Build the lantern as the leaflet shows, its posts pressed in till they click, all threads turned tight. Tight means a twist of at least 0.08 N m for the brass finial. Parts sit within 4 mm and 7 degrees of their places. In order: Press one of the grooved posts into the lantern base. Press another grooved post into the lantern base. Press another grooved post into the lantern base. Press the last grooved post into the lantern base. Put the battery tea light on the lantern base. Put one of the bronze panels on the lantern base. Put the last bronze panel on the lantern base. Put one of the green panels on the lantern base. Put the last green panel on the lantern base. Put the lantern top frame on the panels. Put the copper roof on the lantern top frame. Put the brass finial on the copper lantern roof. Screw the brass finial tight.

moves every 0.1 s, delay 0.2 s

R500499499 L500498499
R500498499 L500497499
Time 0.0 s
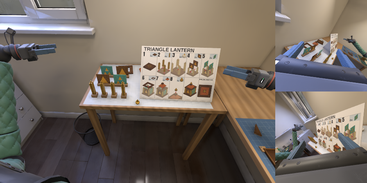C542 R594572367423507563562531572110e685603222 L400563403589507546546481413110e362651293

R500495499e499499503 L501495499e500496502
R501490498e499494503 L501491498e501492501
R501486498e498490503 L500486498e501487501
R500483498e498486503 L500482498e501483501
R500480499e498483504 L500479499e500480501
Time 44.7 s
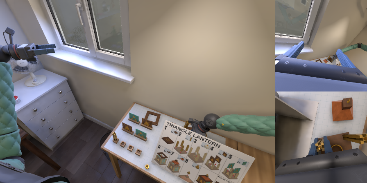C542 R584702358459591503509500600018e674574282 L400563402589507545546481413110e362651291

R501499499500500500500
R502498499
R505490499
R509479498
R515466497e509482489
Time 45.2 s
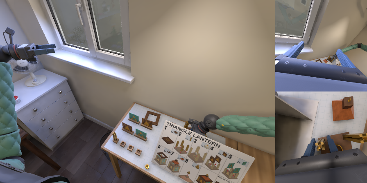C542 R585701358459591504509500600038e675573281 L400563402589507545546481413110e362651291

R516457498
R500457507500501501500
R479465516500503502500
R462478523500504502500e482497532
R454489526500504502500e476500540
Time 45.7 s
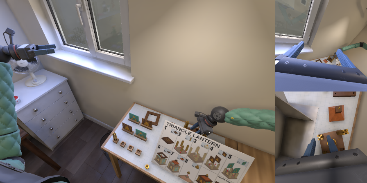C542 R586683361458591505511500599038e678564278 L399563402589507545546481413110e362652292

R449497525500504502500e472504543
R449499524501504502500
R449499522501504502500
R450499520501504502500
R449500517501504503500e466509537
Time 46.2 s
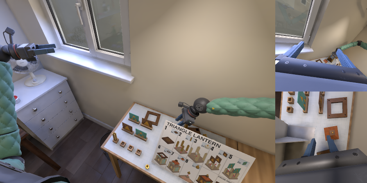C542 R561680374456589508518500598038e665564297 L400563401589507545546481413110e362651291

R447500517501504503500
R446500515501505502500
R446501512501505502500
R445499507502505503500e462507531
R446499503502505503507
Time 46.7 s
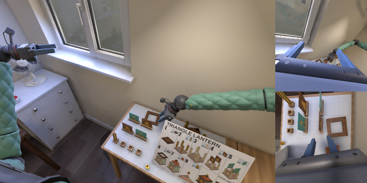C542 R533681383453587512526500597038e648567315 L400563401589507545546481413110e363651291

R446499498501505503500
R444500492501505503500
R446500486501505502500
R448500481501505502500
R452500475501505503500e475528509
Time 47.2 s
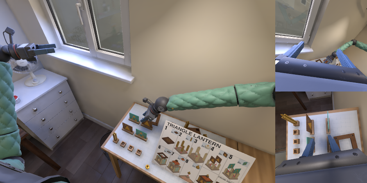C542 R504682381450585518534500594045e632572326 L400563401589507545546481413110e363651291

R453500469501505503500e479535504
R458499464501505503500e482538500
R461500460501504502500e482540498
R464502459501504502500e483540496
R468505464501503502500e482539495
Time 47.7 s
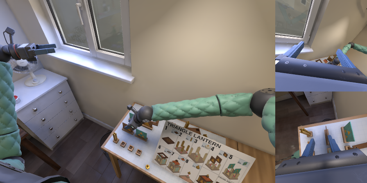C542 R480682366448582524542500591045e623589327 L401563401589507545546481413110e363651291

R475508475501502502500e482530497
R483510488e483519500
R491506496e488508502
R498502498500501500500e494502502
hold
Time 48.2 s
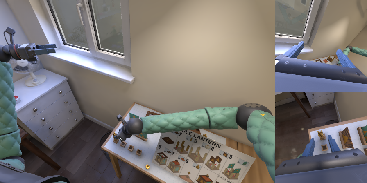C542 R469687355448581526545500589045e617603325 L401564401589507545546481413110e364651291

hold
hold
hold
R496505502
R492513504
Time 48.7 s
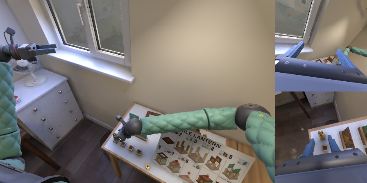C542 R469687355448581527546500589045e616604325 L401564401589507545546481413110e363651291

R488519505
R486521506501500500500e478513504
R486520506e478512504
R488517505e481510503
R492513503e485507502
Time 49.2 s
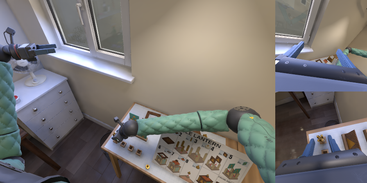C542 R463695358448581527546500589045e611608325 L401563401589507545546481413110e363651291

R496508502
R498503500
hold
hold
R500499498500500500460
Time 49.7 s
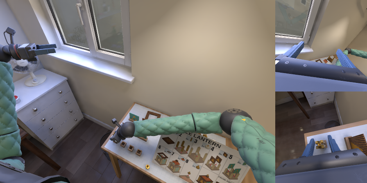C542 R460701360448581527546500589045e605612326 L401564401589507545546481413110e364651291

R500499498500500500460
R501498499500500500460
R501498499500500500470
hold
hold
hold
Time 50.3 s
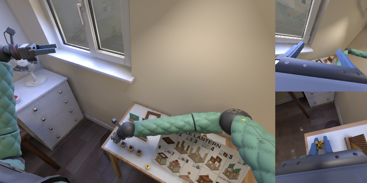C542 R460701360448581527546500589018e605612326 L401564401589507545546481413110e364651291

hold
R501488499
R501476499
R502462500e503476511
R505451502501501500500e506468513
R510446507500503500500e510466511
R515449511500504500500e513467508
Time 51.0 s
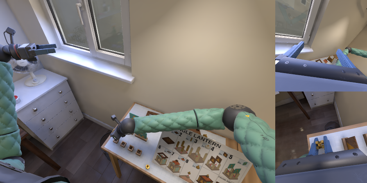C542 R461687361448581528546499589018e608604328 L401563401589507545546481413110e364651291

R524453520500506500500e518469504
R531462525500508500500e521473500
R537473531500510501500e523479496
R542482534500511500500
R545491532500511500500
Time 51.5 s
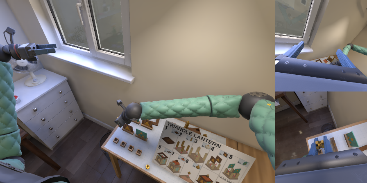C542 R474666372452581534557500582018e620589329 L401563401589507545546481413110e363651291

R549495530500512500500e525496487
R552497524500513500500e528497484
R553496517500513500500e528498482
R556496512500513500500e531499479
R558496509501512500500e531499477
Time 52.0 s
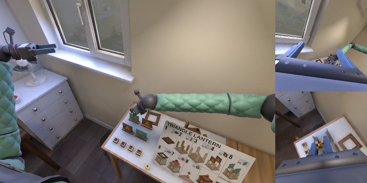C542 R499663387460581543573500568018e636586320 L401563401589507545546481413110e363651291

R559496506500512500500e530499476
R558496504500513500500e530497475
R558497501500513500500e528499474
R558496500500512500500e528499472
R557496498500512500500e527497472
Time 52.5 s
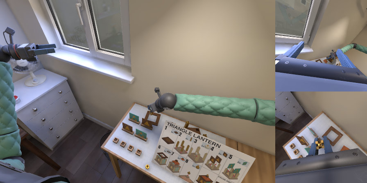C542 R529662391471581551587501549018e653585305 L400563401589507545546481413110e363651291

R559496497500513500500e526497471
R559497495500512499500e525496471
R559497494500512499500e524495470
R557496493500512500500e522495470
R558496492500512500500e521496469
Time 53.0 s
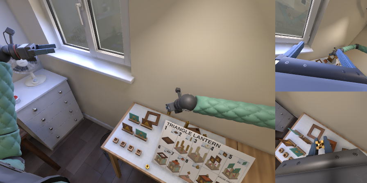C542 R558660389482581556595500530018e668583289 L400563401589507545546481413110e362651291

R557497492500511500500e520496469
R557499491500511500500e518495470
R556503491500512500500e516496471
R555509491500511500500e513500473
R552517492500511500500e510505476
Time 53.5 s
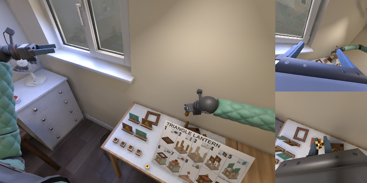C542 R588660386494581558600501509018e680580270 L400563402589507545546481413110e362651291

R546525492500509500500e506509481
R537532493500508500500e502513487
R527537495501506499500e498516494
R518541496501504499500e495519500
R511542497500502500500
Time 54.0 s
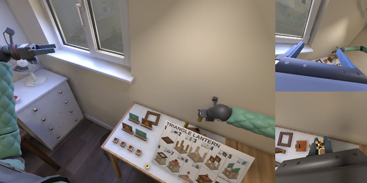C542 R608672383503581558600501494018e683583260 L400563402589507545546481413110e362651292

R505535498
R502522499
R501511498
hold
R501499498
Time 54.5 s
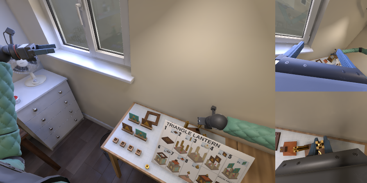C542 R613690383504581558600501492018e681592259 L399563402589507545546481413110e362651291

hold
R500501499
R500507500
R500514500500500499500e493508510
R501516500e493508510
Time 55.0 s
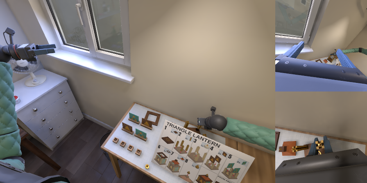C542 R613692383504581558600501492018e680593260 L400563402589507545546481413110e362651292

R500513500e494508508
R500511499e495508506
R500509499e495507506
R501508499e495506506
R500508500e495506506
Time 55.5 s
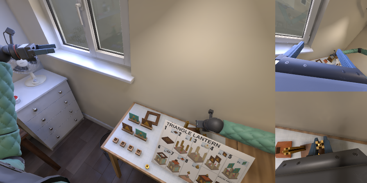C542 R613699383505581558600500492018e679596261 L400563402589507545546481413110e362651291

R501508500e495507506
R501511501e494508506
Re495507506
hold
R501506500
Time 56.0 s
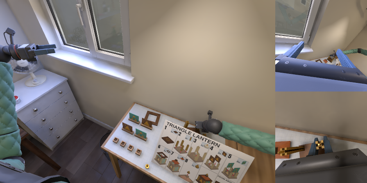C542 R613701384505581559600500492018e678598263 L400564402589507545546481413110e363652293

R501501499
R501497498
R500494498
hold
R500495497
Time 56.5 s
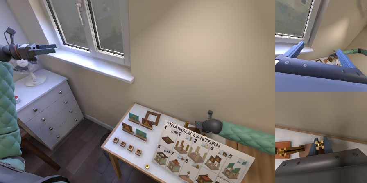C542 R613701383505581558600499492018e678598261 L400563402589507545546481413110e362651291

hold
hold
hold
R500501499
R500503499500500501520
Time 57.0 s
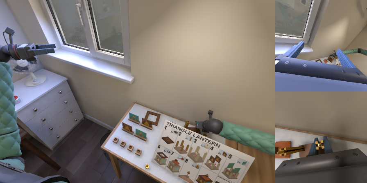C542 R613700383505581559600499492018e678598261 L400563402589507545546481413110e362651292

hold
R501500498
hold
hold
hold
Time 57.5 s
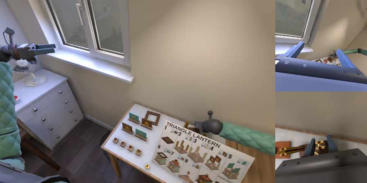C542 R613701383505581559600500492038e678598261 L400563402589507545546481413110e362651292

R500498498
R500491494e500496503
R500481490e505489498
R499468483e509483492
R499459478e512480486
R498457471498496499500e514475482
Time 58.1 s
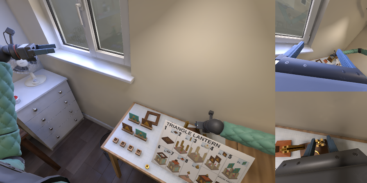C542 R612696380505581559600500492038e681594258 L400563402589507545546481413110e362651291

R497463467495491499500e514472482
R498476467493487499500e511474486
R498491470492485499500e508478491
R499501474491484499500
R501506478491484499525
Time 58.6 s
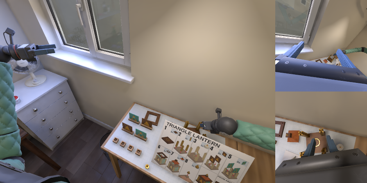C542 R611679366499585553600498505038e688581248 L400563402589507545546481413110e362651292

R503509482491484498500
R506509485492483497500
R508509489492483496500
R510510491492484496500e498488515
R512510493492484496500e497489517
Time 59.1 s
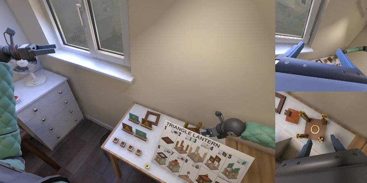C542 R612684356489592537594497535063e689574248 L399564402589507545546481413110e362652292

R514510495492484495500e496492518
R515511496493484494500e495494519
R516511498493483494500
R517511499493483495500
R518511500493484494500
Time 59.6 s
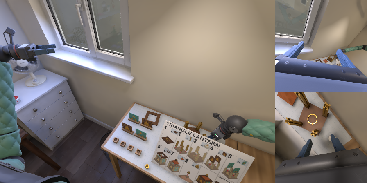C542 R618689354489597523581496558063e688570254 L399563402589507545546481413110e362651292

R518511500493484494500
R518512501493484494500
R519515501494484494500
R517517502495486494500
R513517501496490496500e490504522
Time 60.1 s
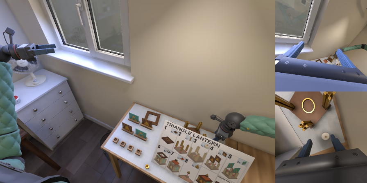C542 R628696354495600506558498582063e685569263 L399563402589507545546481413110e362651292

R508515500497494498500e492506516
R504509499499497499500e494507511
R502504498500499499500
R501499499
hold
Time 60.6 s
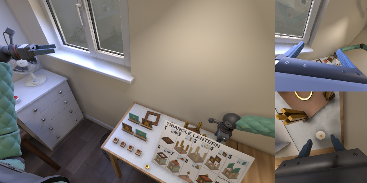C542 R633704355500600500546500589063e682570268 L399564402589507545546481413110e362651291

R500500499
R500506499
R499513498
R499518498
R499517498
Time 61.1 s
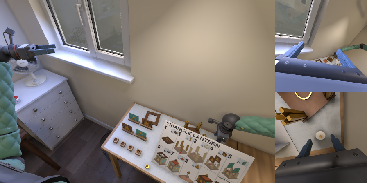C542 R633705355500600500546500589063e682571268 L399563402589507545546481413110e362651292

R500513499
R500509498
R500504498
hold
hold
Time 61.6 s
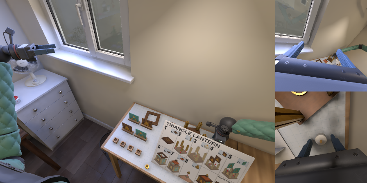C542 R632713355500600500546500589063e680576270 L399563402589507545546481413110e362651291

R500499499500500500470
hold
hold
hold
hold
hold
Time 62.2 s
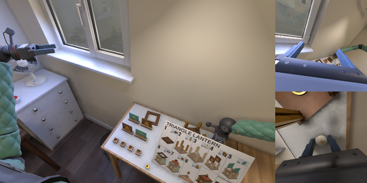C542 R632713355500600500546500589036e680576271 L399563402589507545546481413110e362651291

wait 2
R501488499
R500476499e502487501
R499462500
R498452500500499500500
R495446501500498500500
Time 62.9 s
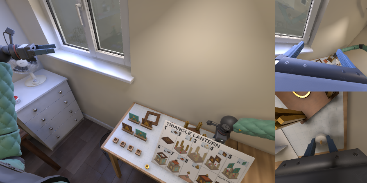C542 R632705355500600501546499589036e682571269 L399563402589507545546481413110e362651291

R489447503500496500500
R477456508499492500500e496481513
R465468513499488500500e489486527
R455481518499484500500e483495537
R451492519500483500500e479503541
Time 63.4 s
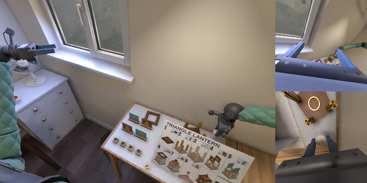C542 R625683358500600500538500593036e684561267 L399563402589507545546481413110e362652292

R451503518500483500500e476507543
R457512516500485501500e475510541
R474526509501491501500
R489538503501496500500
R499544499
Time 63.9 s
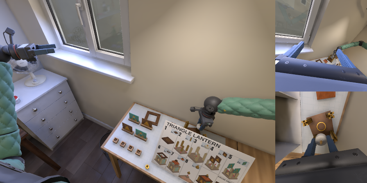C542 R601685367500600500509500600036e673563287 L400564402589507545546481413110e363651291

R500544498
R501535498e488522511
R501524499e489515511
R500512499
hold
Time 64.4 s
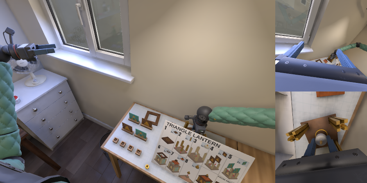C542 R600705368500600500509500600036e668574292 L400563402589507545546481413110e362651291

hold
hold
hold
hold
R500499500500500501500
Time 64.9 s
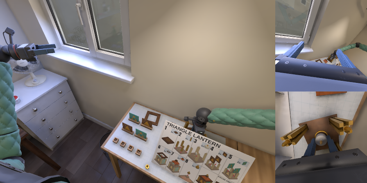C542 R600706367500600500509500600036e668575292 L400563401589507545546481413110e362651291

R500500500
R500503500
R500505499
R500505499
R501505499
